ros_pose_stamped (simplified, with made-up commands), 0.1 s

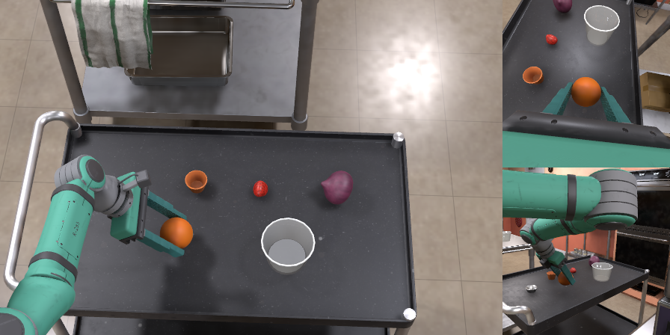R 333 -489 903, 20 -56 -81, -94 -34 0, 67. Camera -326 -907 2449, 48 19 -86, 36 -93 0
pose: {position: {x: 0.3331, y: -0.4888, z: 0.9025}, orientation: {x: 0.778, y: -0.545, z: 0.254, w: 0.180}}
gripper: {position: 0.0671}

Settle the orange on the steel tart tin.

pose: {position: {x: 0.3462, y: -0.4475, z: 0.9328}, orientation: {x: 0.809, y: -0.506, z: 0.253, w: 0.158}}
gripper: {position: 0.0657}
